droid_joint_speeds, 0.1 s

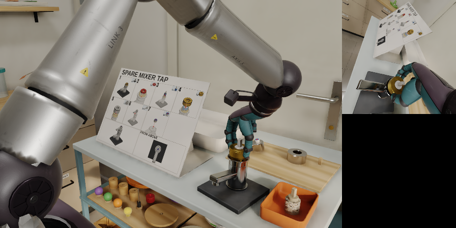R joints -1 43 -24 85 62 62 -110, 601 -21 127, 0 0 -100, 49 87 0, 43, tips 14 16 124, 24 74 125, 6 74 125, -10 40 61, -21 40 55. Torso joints 680. Base. Camera -39 -345 462, 71 62 -32, 66 -75 -1

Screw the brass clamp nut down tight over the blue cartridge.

[-0.65, -0.31, -0.30, 0.63, 0.47, -1.44, 1.36, 0.70, 0.000, 0.000, 0.000, 0.000, 0.000, 0.000, 0.000, 0.000, 0.000, 0.000, 0.000, 0.000, 0.000, 0.000, 0.000, 0.000, 0.000, 0.000, 0.00]
